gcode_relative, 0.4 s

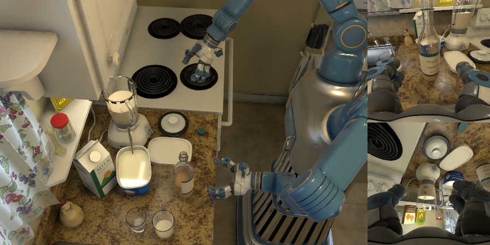R 562 -137 270, 51 28 -82, -48 88 0, 79, tips 0 -52 116, 15 50 117, -15 50 117. L 448 253 149, 98 -12 -16, -12 -99 0, 95, tips 0 60 116, 15 -58 118, -15 -58 118. Camera 497 829 1190, 6 -61 -79, -100 -9 -1

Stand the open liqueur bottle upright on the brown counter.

T1 G91 G1 X0.0 Y0.0 Z0.0 A0.0 B0.0 C0.0 S79.4
T2 G91 G1 X-3.7 Y0.5 Z2.5 A0.0 B0.7 C-0.3 S95.7
